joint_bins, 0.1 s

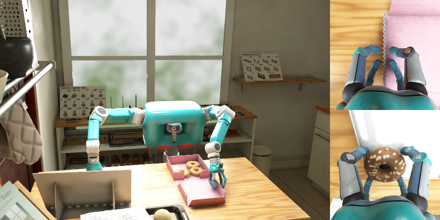R joints 96 77 -113 66 118 -68 -46, 526 -544 23, 1 0 -100, 69 72 1, 89, tips 0 -51 123, 51 0 123, 0 52 123, -53 0 124. L joints 112 26 -126 62 -77 39 18, 694 127 35, 53 3 -85, 63 -69 37, 32, tips 0 22 123, 23 0 123, 0 -24 123, -23 0 123. Torso joints 309. Base. Camera 2160 -434 891, -95 17 -27, 17 99 2

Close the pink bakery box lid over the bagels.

128 128 128 128 128 128 128 146 128 129 128 131 128 128 128 127 128 130 128 128 128 128 128 128 128 128 128 49 128 127 128 127 128 128 128 128 128 129 128 128 128 128 128 128
